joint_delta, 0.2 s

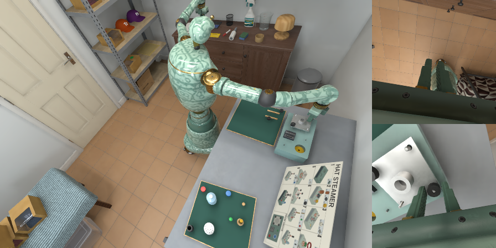R joints 103 59 -105 46 -113 102 -159, 521 -594 107, 0 -1 -100, 91 41 0, 30. L joints 77 84 -43 70 142 -152 -96, 364 659 233, -1 0 -100, 62 -78 -1, 11. Torso joints 328. Base. Camera -218 -971 1072, 4 58 -81, 92 -33 -19

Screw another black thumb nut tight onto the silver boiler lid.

R503502494504504498399500 B500500500
